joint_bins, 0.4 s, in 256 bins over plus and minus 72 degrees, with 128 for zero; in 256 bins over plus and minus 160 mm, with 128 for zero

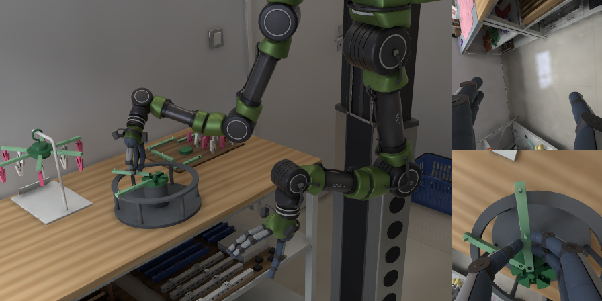R joints 38 16 93 51 -98 106, 531 -437 133, 14 13 -98, -66 -73 -19, 10, tips 0 -13 146, 12 13 147, -12 14 147. L joints 0 -20 130 0 -105 0, 431 220 124, 71 1 -71, -71 0 -71, 126, tips 0 75 145, 12 -74 147, -12 -74 147. Torso joints 695. Base. Camera 967 1251 955, -38 -83 -41, -90 44 -5

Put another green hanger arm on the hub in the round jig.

128 127 128 128 129 128 0 128 128 128 128 128 128 128 128 128 128 128 128 128 128 128 255 128 128 128 128 128 128 128 128 128 128 128 128 128
